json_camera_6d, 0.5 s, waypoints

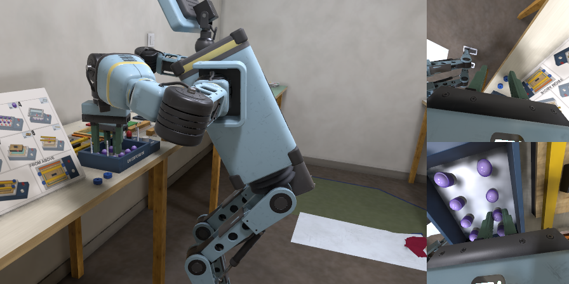R -372 24 1271, -6 95 30, -95 -15 29, 20. L -278 16 913, -7 95 30, -100 -6 -1, 47. Base. Camera 1250, 6 -95 -29
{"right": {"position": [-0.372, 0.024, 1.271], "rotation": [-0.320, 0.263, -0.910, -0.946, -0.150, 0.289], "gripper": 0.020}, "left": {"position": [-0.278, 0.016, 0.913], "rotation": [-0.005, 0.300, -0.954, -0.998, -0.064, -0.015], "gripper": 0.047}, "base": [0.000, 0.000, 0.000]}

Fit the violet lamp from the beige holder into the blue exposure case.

{"right": {"position": [-0.371, 0.024, 1.271], "rotation": [-0.320, 0.262, -0.911, -0.946, -0.150, 0.289], "gripper": 0.035}, "left": {"position": [-0.278, 0.016, 0.913], "rotation": [-0.005, 0.300, -0.954, -0.998, -0.064, -0.015], "gripper": 0.047}, "base": [0.000, 0.000, 0.000]}
